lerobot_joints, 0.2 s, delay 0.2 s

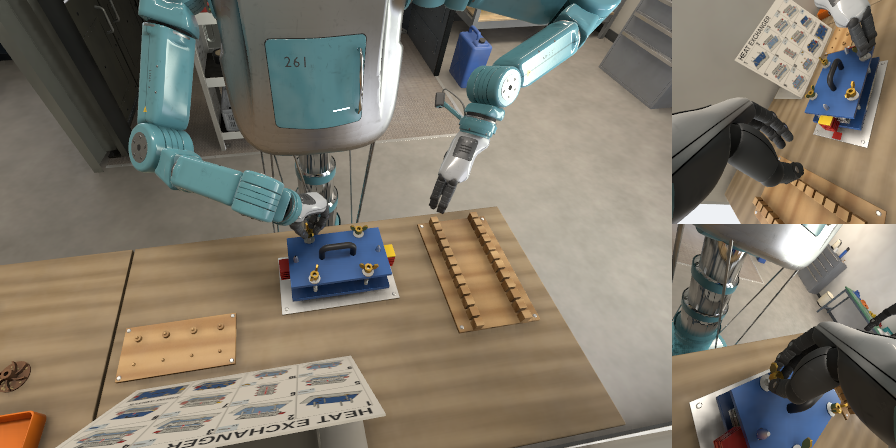R joints 37 20 -47 95 75 -93 -69, 346 -54 136, 0 0 -100, -54 84 0, 8, tips 15 35 124, 24 58 125, 7 58 124. L joints 73 75 -93 136 47 -47 40, 360 221 213, 1 0 -100, -82 57 -1, 32, tips 15 -23 124, 24 -70 125, 7 -70 125. Torso joints 458. Base. Camera 796 -80 733, -60 11 -79, 16 99 2
{"right_j1.pos": 37.1, "right_j2.pos": 20.0, "right_j3.pos": -46.8, "right_j4.pos": 95.1, "right_j5.pos": 74.7, "right_j6.pos": -93.1, "right_j7.pos": -69.5, "right_grip.pos": 9, "right_thumb_x.pos": 14.8, "right_thumb_y.pos": 34.6, "right_thumb_z.pos": 123.9, "right_index_x.pos": 23.7, "right_index_y.pos": 57.8, "right_index_z.pos": 125.4, "right_middle_x.pos": 6.7, "right_middle_y.pos": 58.1, "right_middle_z.pos": 124.5, "left_j1.pos": 72.6, "left_j2.pos": 74.5, "left_j3.pos": -92.9, "left_j4.pos": 135.8, "left_j5.pos": 46.7, "left_j6.pos": -47.4, "left_j7.pos": 40.0, "left_grip.pos": 33, "left_thumb_x.pos": 14.9, "left_thumb_y.pos": -23.4, "left_thumb_z.pos": 124.2, "left_index_x.pos": 23.6, "left_index_y.pos": -70.5, "left_index_z.pos": 125.2, "left_middle_x.pos": 6.8, "left_middle_y.pos": -70.0, "left_middle_z.pos": 125.1, "t1.pos": 458.0, "forward.pos": 0.0, "left.pos": 0.0, "turn_left.pos": 0.0}

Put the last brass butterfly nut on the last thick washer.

{"right_j1.pos": 37.0, "right_j2.pos": 19.8, "right_j3.pos": -47.0, "right_j4.pos": 94.5, "right_j5.pos": 74.5, "right_j6.pos": -92.9, "right_j7.pos": -70.0, "right_grip.pos": 0, "right_thumb_x.pos": 16.8, "right_thumb_y.pos": 40.6, "right_thumb_z.pos": 121.9, "right_index_x.pos": 22.7, "right_index_y.pos": 51.8, "right_index_z.pos": 123.4, "right_middle_x.pos": 6.6, "right_middle_y.pos": 56.6, "right_middle_z.pos": 124.0, "left_j1.pos": 72.6, "left_j2.pos": 74.5, "left_j3.pos": -92.9, "left_j4.pos": 135.8, "left_j5.pos": 46.7, "left_j6.pos": -47.4, "left_j7.pos": 40.0, "left_grip.pos": 33, "left_thumb_x.pos": 15.2, "left_thumb_y.pos": -23.4, "left_thumb_z.pos": 123.8, "left_index_x.pos": 23.6, "left_index_y.pos": -69.7, "left_index_z.pos": 125.2, "left_middle_x.pos": 6.7, "left_middle_y.pos": -70.1, "left_middle_z.pos": 125.0, "t1.pos": 458.0, "forward.pos": 0.0, "left.pos": 0.0, "turn_left.pos": 0.0}
